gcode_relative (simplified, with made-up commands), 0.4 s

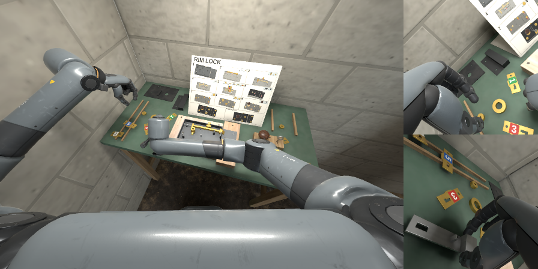R 519 194 882, 20 -14 -97, 81 57 8, 10, tips 15 28 123, 25 65 125, 6 44 64, -13 42 57. L 563 300 1053, -1 1 -100, -91 42 1, 11, tips 17 -27 124, 25 -65 125, 6 -44 75, -13 -40 67. Base. Camera 121 0 1451, 55 -1 -84, -1 -100 0

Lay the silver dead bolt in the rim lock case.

T1 G91 G1 X-6.7 Y-29.1 Z58.4 A0.1 B0.0 C-14.4 S0.3
T1 M100 (thumb) -0.2 9.8 -4.5
T1 M100 (index) -0.9 -8.4 -4.8
T1 M100 (middle) 0.0 1.0 -0.8
T1 M100 (ring) -0.1 1.0 -1.0
T2 G91 G1 X0.0 Y0.0 Z0.0 A0.0 B0.0 C0.0 S10.8
